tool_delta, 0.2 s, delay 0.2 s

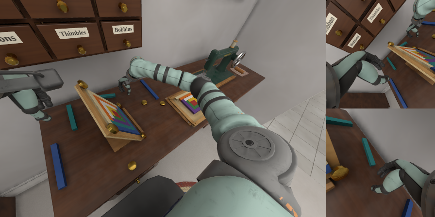R -152 466 461, 1 99 -17, -81 11 57, 32, tips 12 17 105, 20 62 105, 5 61 105. L -219 215 136, 0 100 0, 59 0 -80, 26, tips 12 -20 104, 20 -58 105, 5 -59 106. Base. Head -37 41. Camera 517, 11 78 61, 99 -14 0

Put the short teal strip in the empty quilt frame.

R531550492496508546499t500500500i500500500m500500500 L500500500500500500499t500500500i500500500m500500500 B500500500 E501500
